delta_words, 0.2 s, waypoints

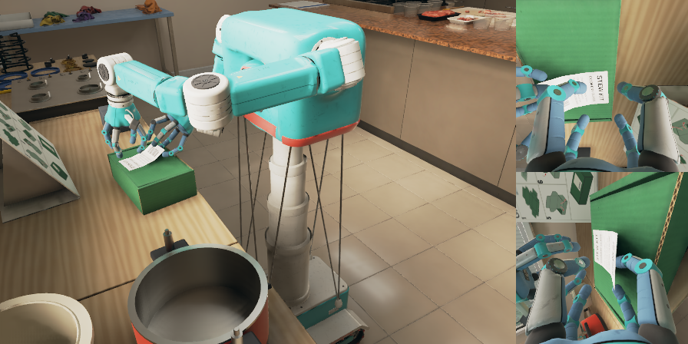R -297 487 1016, -70 52 -49, 70 60 -37, 50, tips 0 -32 123, 32 0 123, 0 32 123, -32 0 123. L -369 468 972, -11 99 7, -18 5 -98, 60, tips 0 37 124, 37 0 123, 0 -37 123, -36 0 124. Base. Camera 607, -2 50 87, 100 4 0

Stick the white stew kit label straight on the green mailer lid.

R right 0 open 1t500500500i500500500m500500500r500500500 L right 0 close 1t500499500i500500500m500500500r500500499
